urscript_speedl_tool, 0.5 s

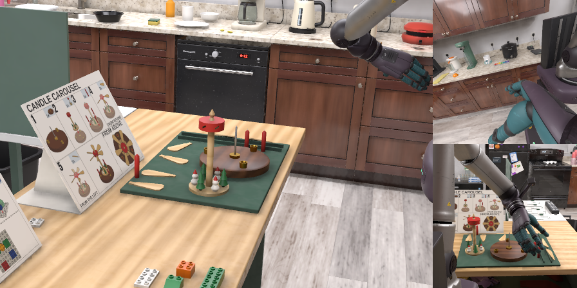R 543 370 1688, 48 66 58, 79 -5 -61, 96, tips 15 -12 123, 21 106 124, 4 106 125, -13 107 122, -28 104 102. Base. Camera 689, 1 33 94, 100 -4 0

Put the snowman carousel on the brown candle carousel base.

speedl(in_tool([-0.003, -0.008, -0.001, 0.00, 0.00, 0.00]), a=5)
rq_move(0)
set_thumb([0.000, 0.000, 0.000])
set_index([0.000, 0.000, 0.000])
set_middle([0.000, 0.000, 0.000])
set_ring([0.000, 0.000, 0.000])
set_little([0.000, 0.000, 0.000])
set_base([0.219, 0.023, -0.005])
